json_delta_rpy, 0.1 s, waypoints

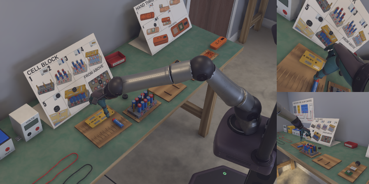R 683 237 73, 1 -1 -100, 95 -31 1, 72, tips 15 -13 123, 15 105 124, 6 44 74, -10 40 66, -21 39 59. Base. Camera 24 1193 1235, 32 -67 -68, -89 -45 2

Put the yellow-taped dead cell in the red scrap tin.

{"arm": {"position": {"x": 0.0, "y": 0.0, "z": 6.0}, "grip": 0.64, "thumb": {"thumb_x": 0.0, "thumb_y": 11.0, "thumb_z": 2.0}, "index": {"index_x": 0.0, "index_y": -17.0, "index_z": 2.0}, "middle": {"middle_x": 0.4, "middle_y": -0.2, "middle_z": 1.5}, "ring": {"ring_x": 0.0, "ring_y": 0.2, "ring_z": -0.2}, "little": {"little_x": 0.7, "little_y": -0.2, "little_z": -0.4}}, "base": {"forward": -0.1, "left": 0.0, "turn_left": 0.0}}
